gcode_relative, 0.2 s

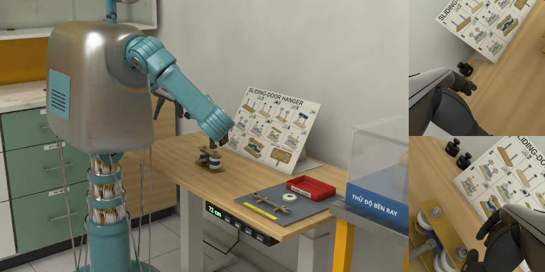R 419 -154 90, 0 0 -100, 97 23 0, 11, tips 18 29 106, 17 65 108, 6 44 74. L 418 199 143, 0 0 -100, -93 36 0, 96, tips 15 12 123, 21 -106 124, 4 -106 125. Base. Camera -779 -1623 749, 58 76 -31, 79 -61 0

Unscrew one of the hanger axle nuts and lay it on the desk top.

T1 G91 G1 X-6.4 Y3.3 Z0.2 A0.4 B0.2 C14.5 S10.8
